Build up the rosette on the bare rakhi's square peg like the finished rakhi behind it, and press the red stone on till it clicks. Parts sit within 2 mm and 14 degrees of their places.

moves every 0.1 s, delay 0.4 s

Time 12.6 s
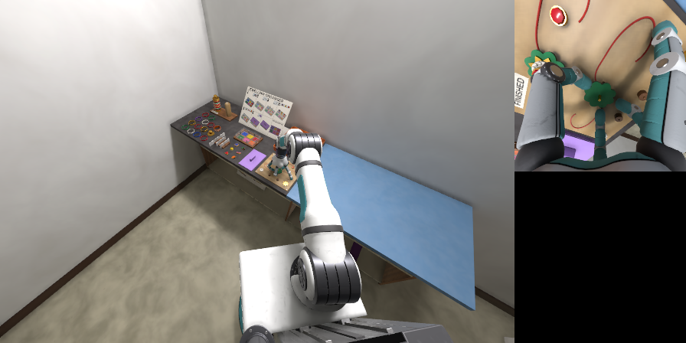C552 R536727430500600500413501450051t500467635i603466637m520527635r480527635l397467637e538600350

hold
hold
R501494499
R501487498500499500500t500502498m499499498r500499498
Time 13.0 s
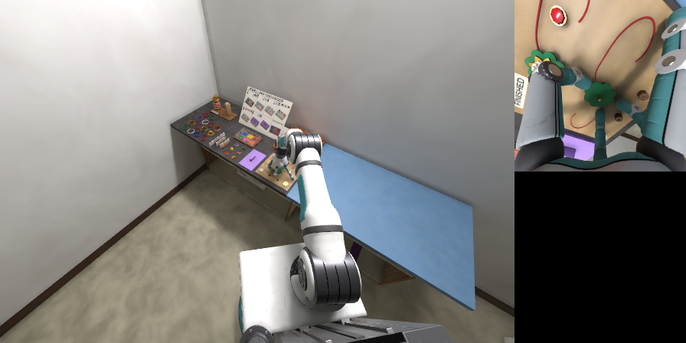C552 R536727430500600500413501450052t500466635i612464630m520527635r480527635l388464630e538600350

R502477494500494500500t500504497m499500500r500501500
R505472487500487500500t500503498i499500501m498499499r501499499l500500499
R511479473500481501500t500500499i501500499m499499498r501499498l499500499
R515490460500479501500t500501500m501500500r499500500
R516497459500481500500i499500501m499498499r501498499l498500498
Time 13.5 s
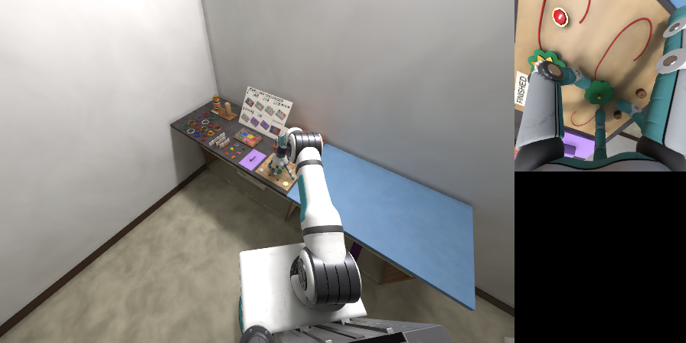C552 R536725429500600500414501450051t500466635i612464630m520527635r480527635l388464630e538598349

R514500464500483500500t500500499i501500500m500499499r501499499l497499497
R511501471499486500500t500499501m499500500r501500500
R508500477499489500500t500502499i497501502m499498499r501498499l499499498
R506500484499494500500t500501500i500499500m499499500r501499500l497499497
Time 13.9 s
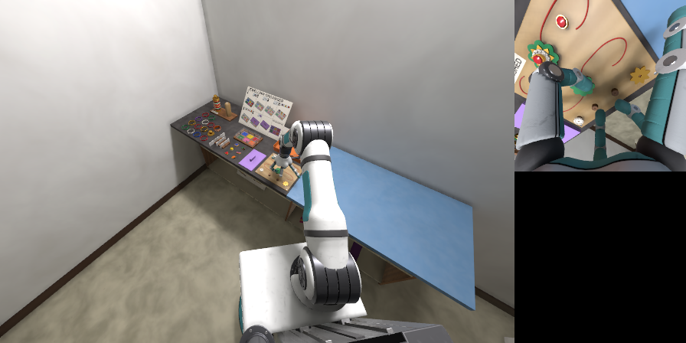C552 R540716418500600501429500429048t500468633i612464629m519526633r481526634l390464632e541583344

R504499490500498500500t500501499i501499499m499498498r502498498l498499498
Rt500502498i499500500m498497498r502497498l500500499
Rt500499500i502499498m500500501r499500500l497499497
Rm500500501r500500501
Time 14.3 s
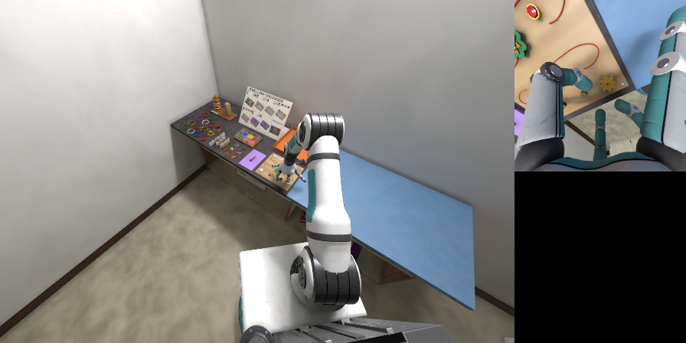C552 R544717406499600501447500415046t500469633i611464631m518525633r482525633l390464632e543575341

Rt500501500i500501500m499499500r501499500l497499497
Rt500500501i501500499m500501500r500501500
Rl497499498
Rt500499500l495498495
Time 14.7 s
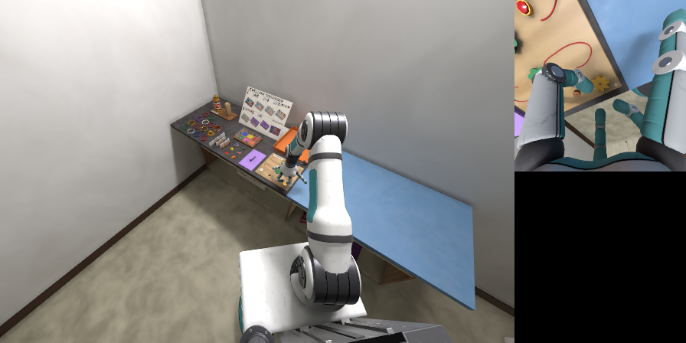C552 R545717403499600501448500414042t500470632i611464631m517523632r483523632l392465634e544574340

Rl496499496
Rl497499497
hold
hold
R501506499
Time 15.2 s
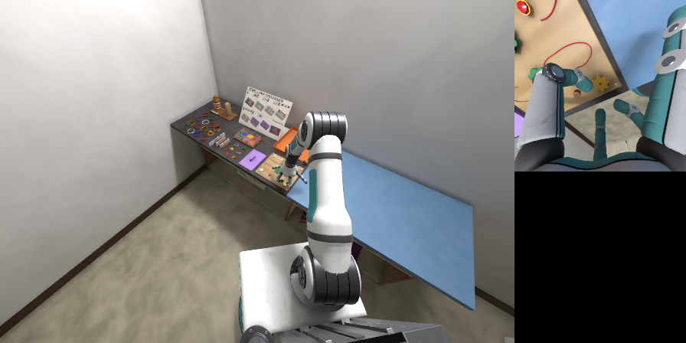C552 R545717403499600500448500414043t500470633i612464630m517524632r483524632l389464631e544574340

R500513498
R500519498500499499500
R500520499
R500517499500500500500
R500510499
